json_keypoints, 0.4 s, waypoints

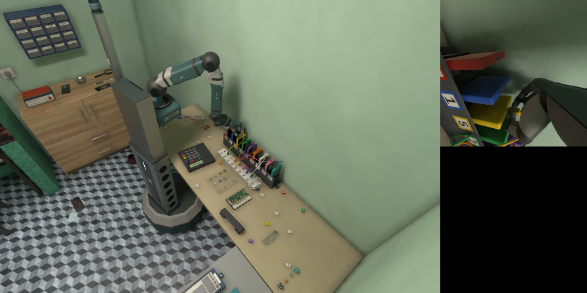R 391 -387 171, -4 -67 -74, 99 -13 7, 1, tips 17 36 107, 18 58 108, 7 45 63. Base. Camera -541 -1028 1249, 51 46 -73, 68 -73 1
{"arm": {"points": [396.1, -306.7, 259.6, 380.9, -385.5, 169.8, 401.8, -388.3, 171.2], "thumb": [17.1, 35.6, 106.8], "index": [18.4, 58.1, 107.9], "middle": [6.6, 45.3, 62.8]}, "base": [0.0, 0.0, 0.000]}

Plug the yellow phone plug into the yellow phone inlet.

{"arm": {"points": [397.2, -306.5, 254.6, 382.9, -387.7, 166.9, 402.7, -390.2, 168.2], "thumb": [20.2, 55.5, 94.0], "index": [22.2, 40.0, 95.3], "middle": [6.6, 44.5, 63.3]}, "base": [-0.1, 0.0, 0.000]}
